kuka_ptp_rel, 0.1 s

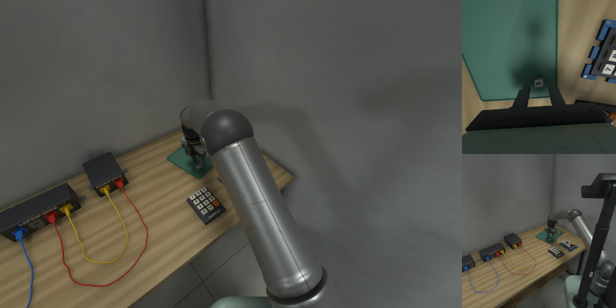R joints -31 51 -7 73 6 57 58, 611 290 38, 0 0 -100, -58 -82 0, 37. Torso joints 469. Base. Head 0 45. Camera 14 151 683, 71 0 -71, 1 -100 0

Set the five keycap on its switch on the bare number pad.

PTP_REL {A1 0.01, A2 0.02, A3 0.01, A4 0.03, A5 0.00, A6 -0.05, A7 -0.01}
